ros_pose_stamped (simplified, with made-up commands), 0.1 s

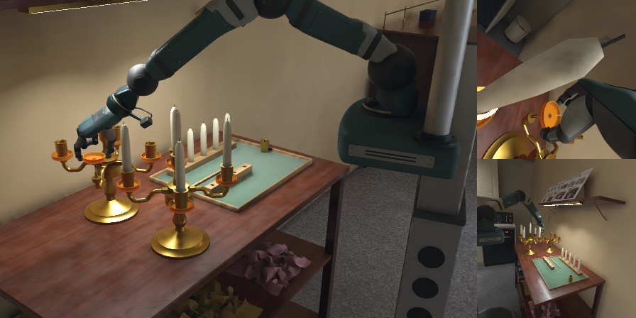R 731 295 989, 26 -19 -95, 70 72 5, 33, tips 15 15 124, 15 80 125, 7 45 62. Base. Camera -34 1277 1503, 33 -86 -40, -93 -36 2
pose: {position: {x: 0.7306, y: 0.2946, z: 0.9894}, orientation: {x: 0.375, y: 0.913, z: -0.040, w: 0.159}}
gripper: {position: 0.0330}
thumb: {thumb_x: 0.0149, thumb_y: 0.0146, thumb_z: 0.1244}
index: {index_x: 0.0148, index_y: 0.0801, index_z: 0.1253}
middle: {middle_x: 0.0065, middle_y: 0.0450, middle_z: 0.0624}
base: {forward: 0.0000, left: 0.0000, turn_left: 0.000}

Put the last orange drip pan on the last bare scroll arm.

pose: {position: {x: 0.7299, y: 0.2952, z: 0.9835}, orientation: {x: 0.374, y: 0.913, z: -0.042, w: 0.156}}
gripper: {position: 0.0179}
thumb: {thumb_x: 0.0161, thumb_y: 0.0289, thumb_z: 0.1224}
index: {index_x: 0.0169, index_y: 0.0663, index_z: 0.1235}
middle: {middle_x: 0.0066, middle_y: 0.0450, middle_z: 0.0623}
